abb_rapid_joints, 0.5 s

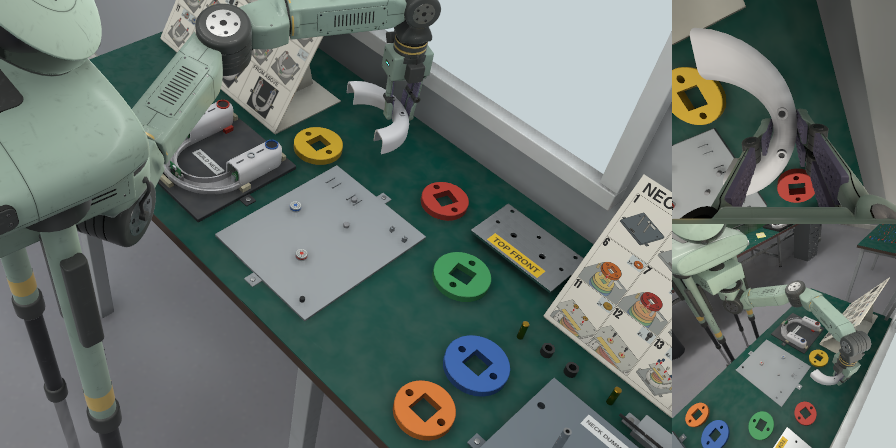R joints -32 106 95 58 74 94 -97, 878 23 89, 1 0 -100, 94 -33 1, 29. Torso joints 588. Base. Camera -116 -821 1093, 49 48 -73, 77 -63 10
MoveAbsJ [-31.6,106.1,94.9,58.2,74.2,93.9,-97.3], vmax, fine, tool0;
g_MoveTo 28.8;
Set_torso [587.9];
Set_base [0.0,0.0,0.0];

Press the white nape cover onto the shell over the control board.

MoveAbsJ [-55.6,106.1,84.0,92.5,73.3,94.9,-62.1], vmax, fine, tool0;
g_MoveTo 20.0;
